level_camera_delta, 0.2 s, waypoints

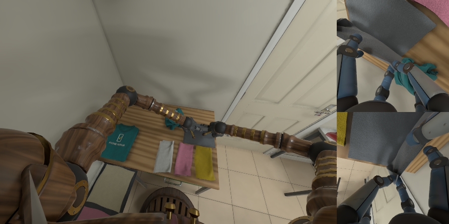R 407 865 533, 23 85 47, 38 -53 76, 0, tips 0 -3 178, 115 0 177, 7 13 184, -116 0 177. L 190 865 576, 23 85 47, -38 52 -76, 0, tips 0 12 182, 116 0 177, 0 -6 182, -116 0 177. Base. Head 11 49. Camera 1773, 0 76 65, 100 0 0

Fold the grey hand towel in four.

R497517482501501499500t500511493i501500500m493472483r500500500 L495517482501500499500t500479488i500500500m500524486r499500500
